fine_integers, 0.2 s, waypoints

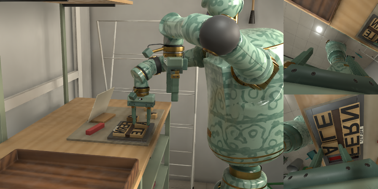R 416 -134 57, 0 -2 -100, 97 -24 0, 50. L 333 185 254, 0 0 -100, 0 -100 0, 110. Camera 485 1246 494, -5 -97 -22, -100 5 0
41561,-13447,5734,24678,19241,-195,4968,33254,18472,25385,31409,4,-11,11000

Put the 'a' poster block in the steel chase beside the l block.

41808,-13356,5489,24707,19292,-81,4186,33269,18479,25352,31412,-10,-11,11000
